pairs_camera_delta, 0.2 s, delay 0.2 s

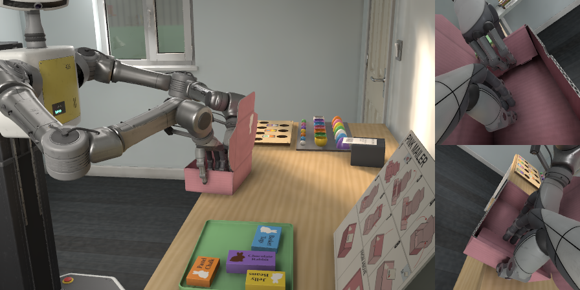R -29 96 1342, 2 97 25, 40 -23 89, 47, tips 14 23 134, 25 84 135, 6 87 135, -11 84 131. L 42 91 1452, 4 96 28, 10 -28 95, 8, tips 16 -35 134, 24 -58 134, 6 -59 134, -11 -62 131. Base. Camera 1347, -3 -96 -28

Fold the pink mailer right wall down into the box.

R: position x=+3 y=+9 z=-6 rotation rx=-2.0 ry=-1.2 rz=+0.8 grip=-22 thumb thumb_x=+0 thumb_y=+6 thumb_z=-1 index index_x=+0 index_y=-6 index_z=-1 middle middle_x=+0 middle_y=-4 middle_z=+0 ring ring_x=+0 ring_y=+0 ring_z=+0 | L: position x=-2 y=+15 z=+2 rotation rx=-0.6 ry=-0.1 rz=+0.5 grip=-8 thumb thumb_x=+4 thumb_y=-32 thumb_z=-13 index index_x=-2 index_y=+15 index_z=-6 middle middle_x=+0 middle_y=+7 middle_z=-3 ring ring_x=+0 ring_y=+0 ring_z=+0 | base forward=+0 left=+0 turn_left=+0.0
